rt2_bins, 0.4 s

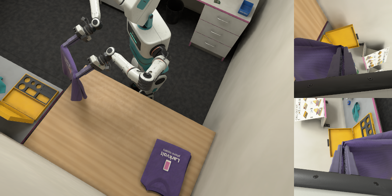R 589 -125 1202, 92 0 -40, -40 0 -92, 6. L 588 126 1202, 91 0 -41, 41 0 91, 6. Base. Camera 604 903 2456, -25 -33 -91, -89 45 8

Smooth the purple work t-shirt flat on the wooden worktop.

0 128 129 128 128 128 128 241 128 128 128 128 128 128 242 109 130 89
